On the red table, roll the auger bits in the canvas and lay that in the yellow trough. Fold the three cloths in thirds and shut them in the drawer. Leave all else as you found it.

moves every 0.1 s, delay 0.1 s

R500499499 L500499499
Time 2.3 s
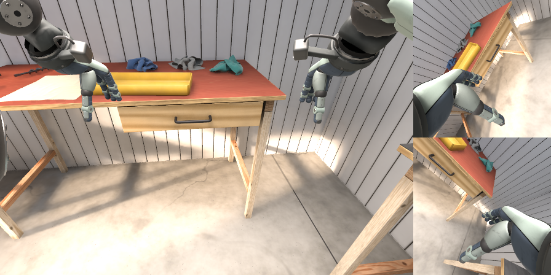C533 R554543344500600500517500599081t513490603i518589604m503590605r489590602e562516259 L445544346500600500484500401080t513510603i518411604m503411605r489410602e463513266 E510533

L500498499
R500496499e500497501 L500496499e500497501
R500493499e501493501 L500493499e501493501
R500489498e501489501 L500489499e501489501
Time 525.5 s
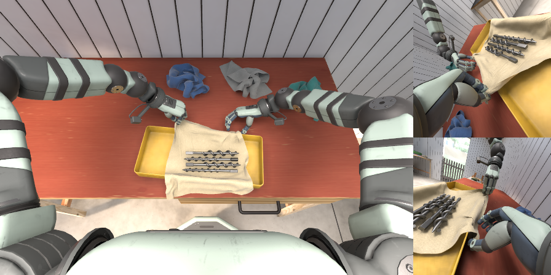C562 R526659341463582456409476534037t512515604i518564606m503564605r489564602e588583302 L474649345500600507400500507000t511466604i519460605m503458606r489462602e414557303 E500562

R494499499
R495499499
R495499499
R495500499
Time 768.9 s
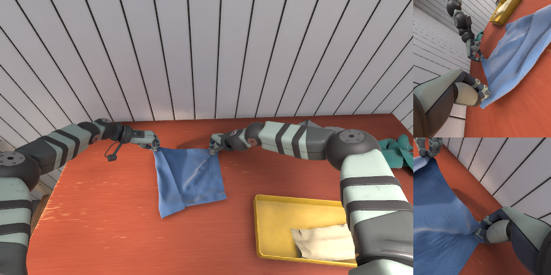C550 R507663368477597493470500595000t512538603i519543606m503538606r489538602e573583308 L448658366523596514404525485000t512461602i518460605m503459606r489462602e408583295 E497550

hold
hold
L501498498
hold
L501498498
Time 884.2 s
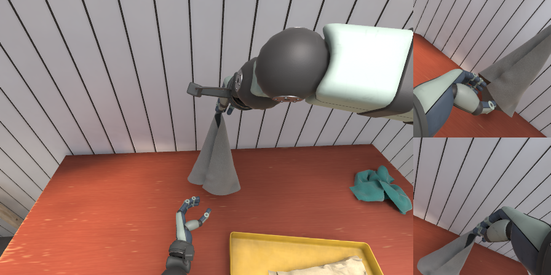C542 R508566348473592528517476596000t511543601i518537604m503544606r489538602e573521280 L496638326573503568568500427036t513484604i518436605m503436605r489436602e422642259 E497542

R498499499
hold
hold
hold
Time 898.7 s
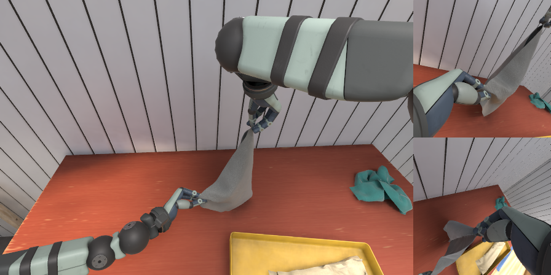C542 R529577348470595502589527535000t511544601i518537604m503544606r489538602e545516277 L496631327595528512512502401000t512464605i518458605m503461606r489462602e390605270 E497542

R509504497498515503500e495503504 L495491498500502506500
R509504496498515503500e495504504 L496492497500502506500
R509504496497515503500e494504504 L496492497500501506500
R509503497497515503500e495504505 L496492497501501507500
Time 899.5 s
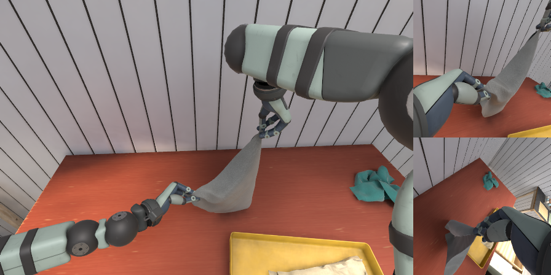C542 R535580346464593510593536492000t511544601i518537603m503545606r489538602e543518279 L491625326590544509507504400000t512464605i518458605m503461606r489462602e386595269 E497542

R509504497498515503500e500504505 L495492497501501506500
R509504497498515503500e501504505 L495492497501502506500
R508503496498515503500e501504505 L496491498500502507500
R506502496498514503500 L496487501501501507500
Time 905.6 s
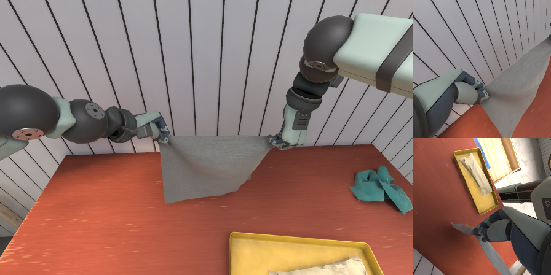C542 R546584343478580556507559419000t511545601i517536603m503545606r489538602e576521279 L475584340543590507487514402000t512463604i518458605m503461606r489462602e395553277 E497542

B499500500
B494500500
B487500500
B479500500
B471500500
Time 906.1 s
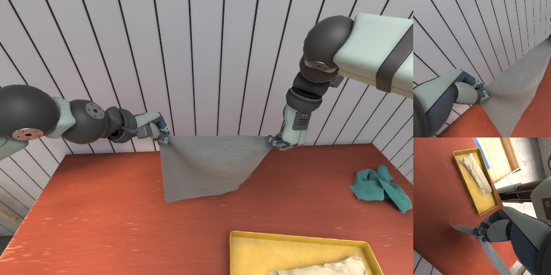C543 R546584342478580556507559419000t511545601i517536603m503545606r489538602e577521275 L475584339543590507487514402000t512463604i518458605m503461606r489462602e395552274 E497542

B463500500
B456500500
B449500500
B444500500
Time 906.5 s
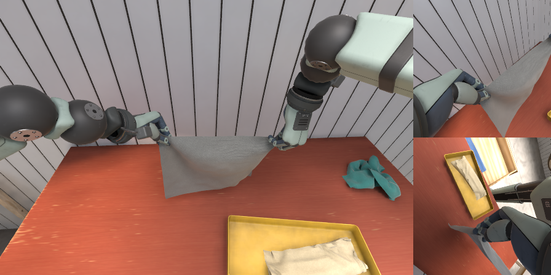C542 R546584342478580556507559419000t511545601i517535603m503545606r489538602e577521275 L475584339543590507487514402000t512463604i518458605m503461606r489462602e395553274 E497542

B439500500
Rt507527480 B436500500
B431500500
B428500499
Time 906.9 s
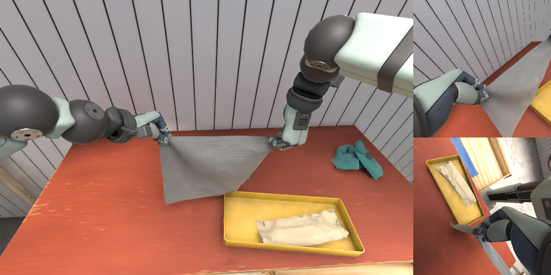C542 R546584342478580556507559419000t511545601i517534602m503545606r489538602e577521274 L475584339543590507487514402000t512463604i518458605m503461606r489462602e395553273 E497542

B426500499
B425500500
B424500500
B426500500
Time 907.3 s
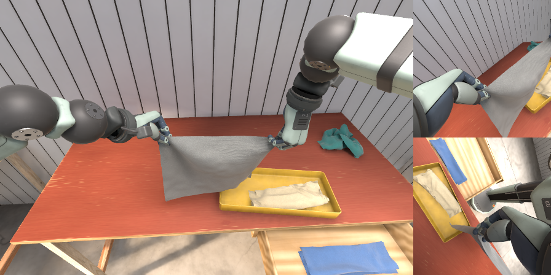C542 R545584343478580556507559419000t511545601i517534602m503545606r489538602e576521274 L475584339543590507487514402000t512463604i518458605m503461606r489462602e395553273 E497542

B428501500
B431500500
B434500500
B437500500
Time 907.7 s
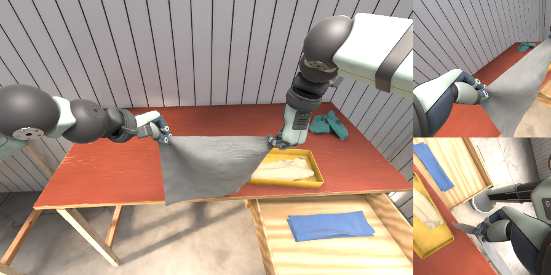C542 R546584343478580556507559419000t511545601i517534602m503545606r489538602e576521276 L475584340543590507487514402000t512463604i518458605m503461606r489462602e395553275 E497542

B442500500
B448500499
B454500500
B461500500
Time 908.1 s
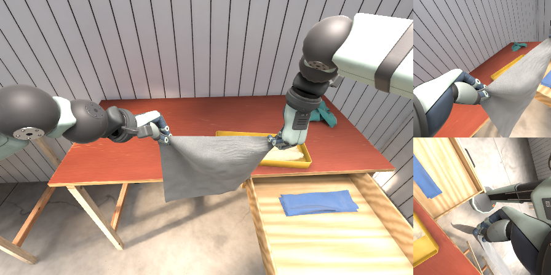C542 R545584343478579557507559420000t511545601i517534602m503545606r489538602e576522278 L475584340543590507487514402000t512463604i518458605m503461606r489462602e395553276 E497542

B468500500
B475500500
B483500500
B491500500
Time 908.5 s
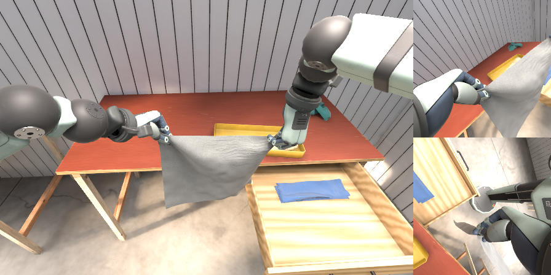C542 R545584343478580556507559419000t511545601i517534602m503545606r489538602e576522279 L475584340543590507487514402000t512463604i518458605m503461606r489462602e395553278 E497542

B498498500
B500492500
B501483500
B500474500
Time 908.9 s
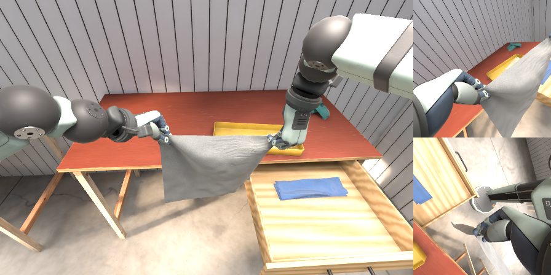C542 R546584343478580556507559419000t511545601i517534602m503545606r489538602e578521279 L475584340544590507487514402000t512463604i518458605m503461606r489462602e397553277 E497542

B500466500
B499458500
B500452501
B500446501
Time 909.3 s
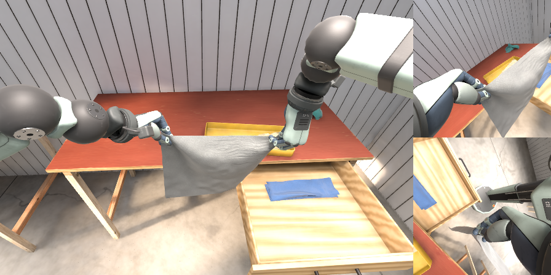C542 R546584343478580556507559420000t511545601i517534602m503545606r489538602e580521279 L476584340543590507487514402000t512463604i518458605m503461606r489462602e398553278 E497542

B500441501
B500437500
B500434500
B500432500
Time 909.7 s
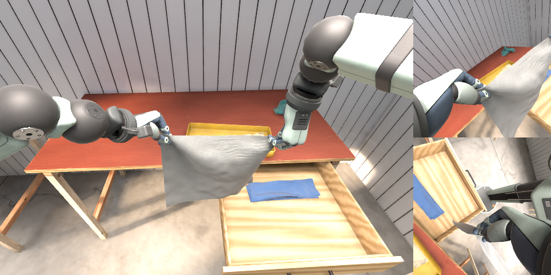C542 R546584343478580556507559419000t511545601i517534602m503545606r489538602e580521279 L475584340543590507487514402000t512463604i518458605m503461606r489462602e399553277 E497542

R501499498 B500430501
B500431501
B500433501
B500436500
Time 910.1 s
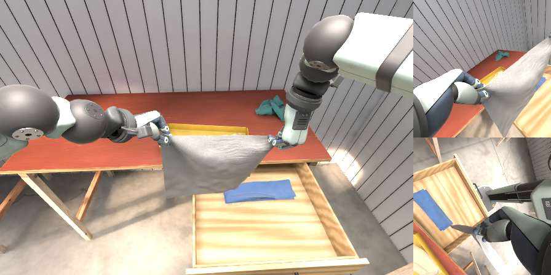C542 R545584343478580556506559419000t511545601i517534602m503545606r489538602e579521279 L475584340543590507487514402000t512463604i518458605m503461606r489462602e398553277 E497542

B500439500
B500443501
B500450501
B500456500
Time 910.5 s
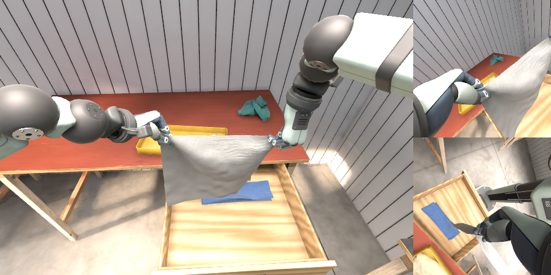C542 R545584343478580556506559419000t511545601i517534602m503545606r489538602e578521279 L475584340543590507487514402000t512463604i518458605m503461606r489462602e396553277 E497542

B500463500
B500471500
B500479500
B500488500
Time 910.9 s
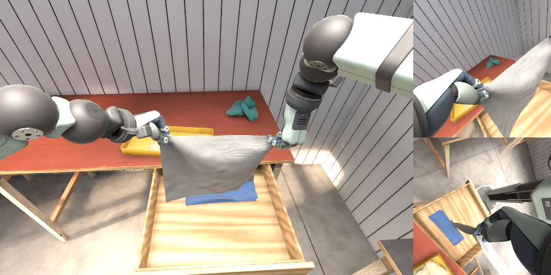C542 R545584343478580556506559419000t511545601i517534602m503545606r489538602e576521279 L475584340543590507487514402000t512463604i518458605m503461606r489462602e394553277 E497542

hold
hold
hold
hold
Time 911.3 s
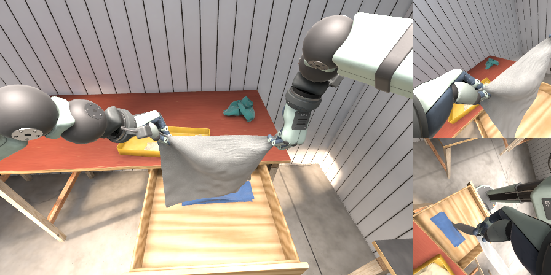C542 R545584343478580556507559419000t511545601i517534602m503545606r489538602e576521279 L475584340543590507487514402000t512463604i518458605m503461606r489462602e394553277 E497542

hold
hold
E500504
E499522
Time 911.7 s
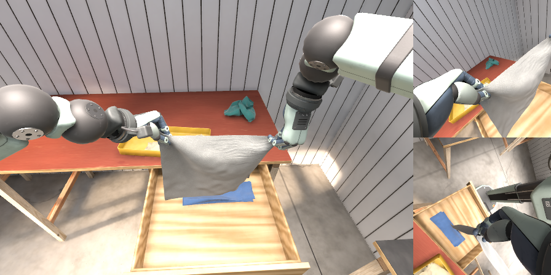C542 R545584343478580556507559419000t511545601i517534602m503545606r489538602e576521278 L475584340543590507487514402000t512463604i518458605m503461606r489462602e394553277 E497542

E497546
Ri497483489 E496563
E496560
hold
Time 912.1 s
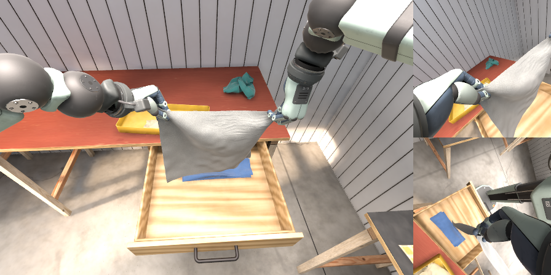C552 R544580345477580556507559419000t511545601i517534602m503545606r489538602e576518281 L474581341543590507488514402000t512463604i518458605m503461606r489462602e394549278 E496552

hold
hold
hold
hold
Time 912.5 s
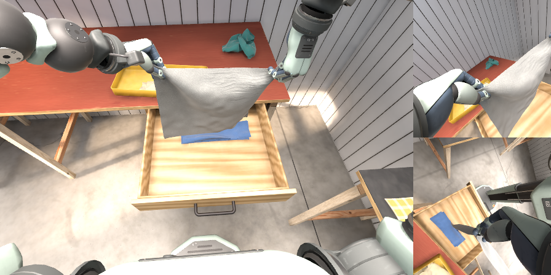C558 R544579347477580556508559420000t511545601i517534602m503545606r489538602e575516283 L473579343543590508488514402000t512463604i518458605m503461606r489462602e394548279 E496558

hold
hold
L500500499
R500503498e498505502 L500503499e501505501
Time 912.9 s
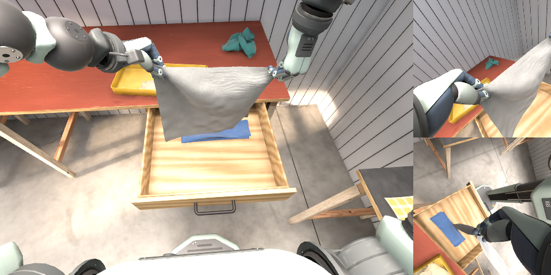C558 R544579347477580556508559420000t511545601i517534602m503545606r489538602e575516283 L473579343543590508489514402000t512463604i518458605m503461606r489462602e394548279 E496558

R500510499e498511502 L500509499e501511501
R500517499e498518502 L500516498e501517501
R501522499e499522502 L501522499e500522501
R501527498e501525503 L501527499e500525501
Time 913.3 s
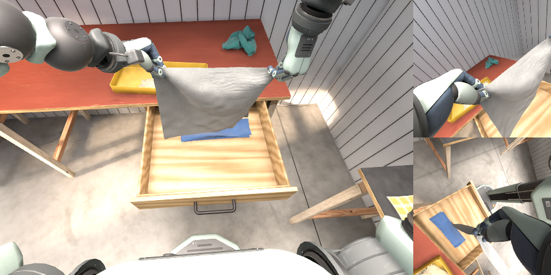C558 R544579347477580556508559420000t511545601i517534602m503545606r489538602e575518283 L473579343543590508489514402000t512463604i518458605m503461606r489462602e394549279 E496558

R500527498e501525503 L500527499e500525501
R500523499e499523502 L500523498e500523501
R500520499e498522502 L500520498e501522501
R500520498e498522502 L500520498e501522501
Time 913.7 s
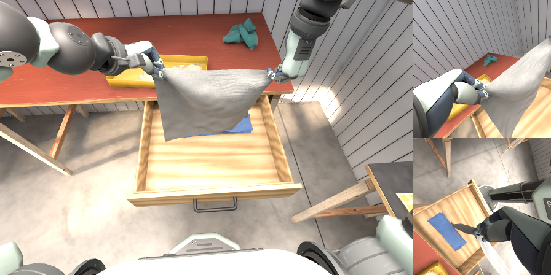C558 R544581347477580556508559420000t511545601i517534602m503545606r489538602e576518284 L473581343543590508489514402000t512463604i518458605m503461606r489462602e394550279 E496558

R500521498e498522502 L500521499e501522501
R501521499e498522502 L501521499e501522501
R501520499e498522501 L501520499e501521501
R501522499e498523502 L500521499e501522501
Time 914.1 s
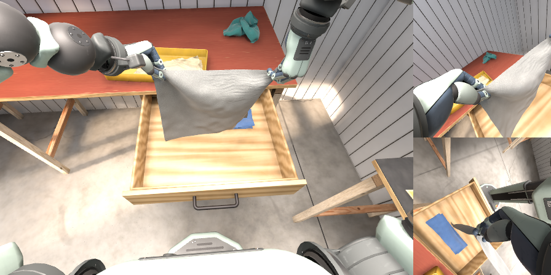C558 R544580347477580556508559420000t511545601i517534602m503545606r489538602e576518284 L473581343543590508489514402000t512463604i518458605m503461606r489462602e394549279 E496558

R500521498e498522501 L500521498e501523501
R500521498e498522502 L500521498e501523501
R500519499e497521501 L500519499e501521501
R500516499e496520501 L500516499e502519501
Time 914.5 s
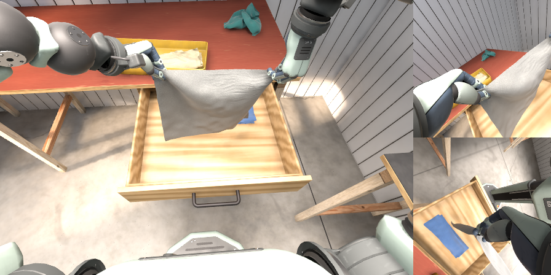C558 R544580347477580556508559420000t511545601i517534602m503545606r489538602e576518284 L473580343543590508489514402000t512463604i518458605m503461606r489462602e394550279 E496558

R500509499e495514500 L501509499e502513501
hold
hold
hold
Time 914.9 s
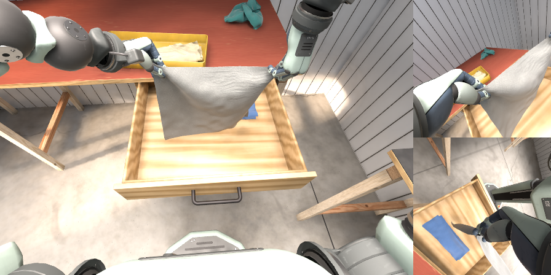C558 R544578347477580556508559419000t511545601i517534602m503545606r489538602e575516283 L473579343543590508488514402000t512463604i518458605m503461606r489462602e394547279 E496558

hold
hold
hold
hold
hold
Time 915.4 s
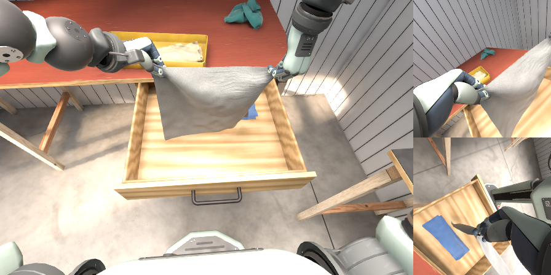C558 R544579347477580556508559420000t511545601i517534602m503545606r489538602e575516283 L473579343543590508489514402000t512463604i518458606m503461606r489462602e394548279 E496558

hold
R500501502499500500500 L500500503
R500501507 L499501507
R499502512498500499500 L499502512
R499503515497499499500 L499503515
R499503516497499499500 L500503516
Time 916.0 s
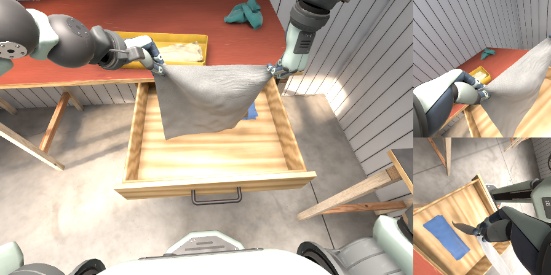C558 R543579351478581554508557418000t511545601i517534602m503545606r489538602e568517287 L473579347543590508488514402000t512463604i518458606m503461606r489462602e395548281 E496558

R499503516497500499500 L500503516
R499503516497500499500 L500502515
R499503516497500499500 L499502516
R499503516497499499500 L499502516
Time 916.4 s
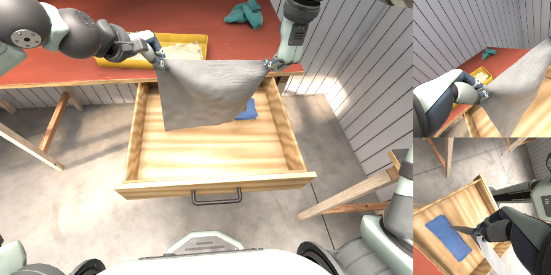C558 R543581358478584550510553415000t511545601i517534602m503545606r489538602e557520293 L473581354543590508489514402000t513463604i518458606m503461606r489462602e398549284 E496558

R499503516497499499500 L499503516
R499503516497500499500 L499503516
R499503516497500499500 L500502516
R499503515497499500500 L500502516
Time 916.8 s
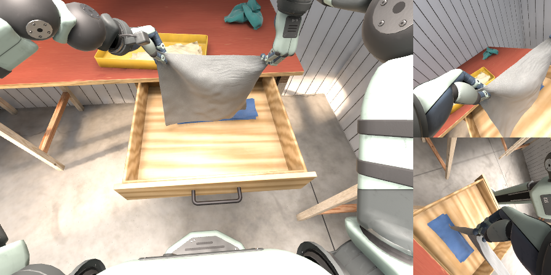C558 R543582365479587546511548413000t511545601i517534602m503545606r489538602e546527299 L472582361543590507488514402000t513463604i518458606m503461606r489462602e400549286 E496558

R499503515497499500500 L500502516
R500503516498500499500 L500502516e509506510
R499503516498500499500 L500503516
R499503515498500500500 L500503515
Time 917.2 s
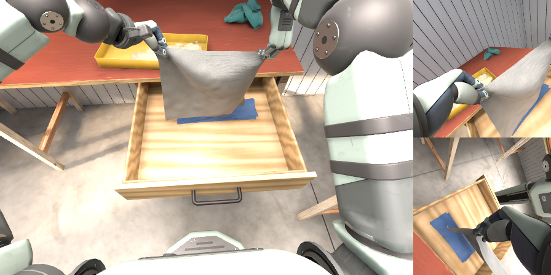C558 R542584372480589542512545411000t511545601i517534602m503545606r489538602e542537305 L472584368543590508488514402000t512463604i518458606m503461606r489462602e404551290 E496558

R500503512497500500500 L500502513
R501502508 L500501509
R501501504499500499500 L500500506
L500499502
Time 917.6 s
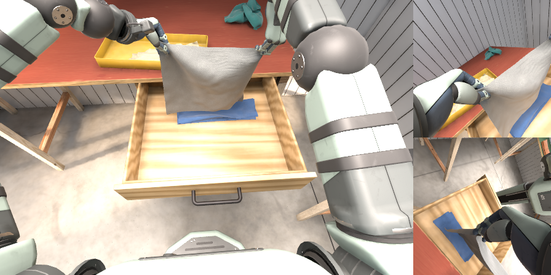C558 R542585378481590538513541410000t511545601i517534602m503545606r489538602e543549310 L472585373543590508488514402000t512463604i518458606m503461606r489462602e406551291 E496558

R500500498
hold
hold
hold
